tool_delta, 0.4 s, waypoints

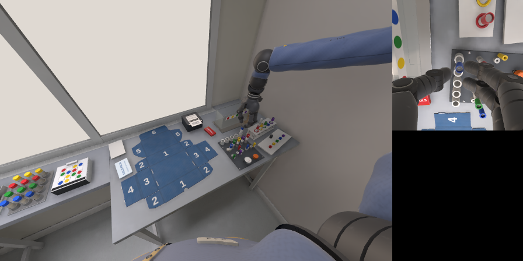R 294 538 610, -1 100 0, 45 0 -89, 18, tips 0 -21 176, 15 20 178, -15 20 178. Base. Camera 668, 0 71 71, 100 0 0

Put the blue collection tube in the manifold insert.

R500499528500501500499t500500500i500500500m500500500 B500500500
